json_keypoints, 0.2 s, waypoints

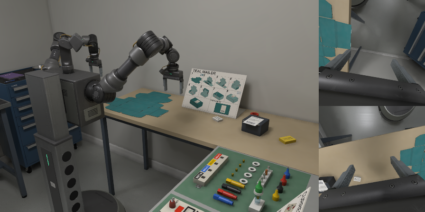R 422 -471 1103, 3 1 -100, -3 100 1, 98. L 566 386 1055, 0 0 -100, 4 100 0, 110. Base. Camera -850 -1338 1607, 74 57 -37, 60 -80 -3
{"right": {"points": [418.9, -472.1, 1222.6, 424.3, -529.6, 1102.0, 420.6, -411.9, 1103.3]}, "left": {"points": [566.4, 385.6, 1174.9, 568.7, 450.7, 1055.0, 563.8, 320.8, 1054.8]}, "base": [0.0, 0.0, 0.000]}

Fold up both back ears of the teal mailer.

{"right": {"points": [381.2, -493.3, 1219.9, 420.5, -519.9, 1101.9, 401.1, -437.4, 1107.3]}, "left": {"points": [573.0, 370.9, 1165.0, 584.1, 419.0, 1046.7, 558.4, 332.8, 1043.5]}, "base": [0.1, 0.0, -0.001]}
